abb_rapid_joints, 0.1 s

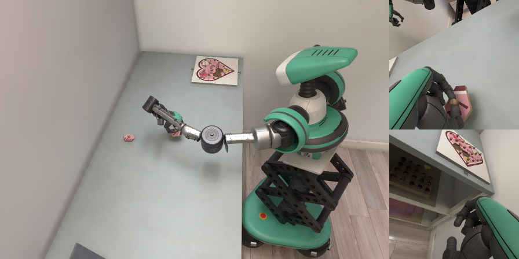R joints -3 36 59 140 74 -106 -10, 341 -402 884, 1 -1 -100, 97 25 0, 10, tips 18 29 107, 18 65 108, 6 43 74, -10 40 66, -21 39 59. L joints 97 48 -68 49 110 -115 -112, 559 371 865, -1 0 -100, 52 86 0, 2, tips 18 -34 106, 18 -57 108, 7 -44 67, -10 -41 60, -21 -40 54. Torso joints 139. Base. Camera -193 1137 1942, 45 -55 -70, -77 -64 0
T_ROB_R: MoveAbsJ [-2.8,35.8,58.9,139.5,73.9,-105.6,-10.0], vmax, fine, tool0;
T_ROB_R: g_MoveTo 9.8;
T_ROB_R: Set_thumb [18.0,29.2,106.5];
T_ROB_R: Set_index [17.8,64.6,107.6];
T_ROB_R: Set_middle [6.5,43.4,74.0];
T_ROB_R: Set_ring [-9.8,40.1,65.8];
T_ROB_R: Set_little [-21.2,39.3,59.3];
T_ROB_L: MoveAbsJ [96.8,48.0,-67.9,49.3,109.7,-115.5,-111.6], vmax, fine, tool0;
T_ROB_L: g_MoveTo 1.5;
T_ROB_L: Set_thumb [17.7,-34.0,106.2];
T_ROB_L: Set_index [18.5,-56.7,108.0];
T_ROB_L: Set_middle [6.6,-44.3,66.7];
T_ROB_L: Set_ring [-10.0,-41.1,59.8];
T_ROB_L: Set_little [-21.4,-40.1,54.1];
Set_torso [139.4];
Set_base [0.0,0.0,0.0];

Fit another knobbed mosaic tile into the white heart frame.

T_ROB_R: MoveAbsJ [-2.8,35.8,58.9,139.7,73.9,-105.6,-9.9], vmax, fine, tool0;
T_ROB_R: Set_thumb [18.0,29.3,106.3];
T_ROB_R: Set_index [17.8,64.6,107.5];
T_ROB_R: Set_middle [6.5,43.7,73.6];
T_ROB_R: Set_ring [-9.8,40.1,65.7];
T_ROB_R: Set_little [-21.0,39.2,59.3];
T_ROB_L: MoveAbsJ [96.8,48.2,-67.9,49.4,109.7,-115.5,-111.7], vmax, fine, tool0;
T_ROB_L: g_MoveTo 0.6;
T_ROB_L: Set_thumb [18.4,-36.8,105.1];
T_ROB_L: Set_index [19.0,-53.0,106.1];
T_ROB_L: Set_middle [6.6,-44.4,66.7];
T_ROB_L: Set_ring [-10.1,-41.4,59.6];
T_ROB_L: Set_little [-21.2,-40.1,54.9];
Set_base [-8.7,-24.4,-5.9];
